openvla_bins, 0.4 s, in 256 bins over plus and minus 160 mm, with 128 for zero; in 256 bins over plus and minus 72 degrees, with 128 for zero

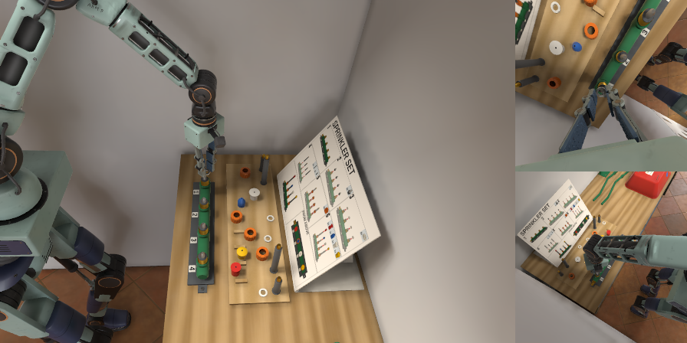R -153 -12 1087, -8 68 73, -65 52 -56, 21. Base. Camera 912, 8 -69 -72

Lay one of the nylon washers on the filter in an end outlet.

124 131 132 128 128 128 35 128 128 128
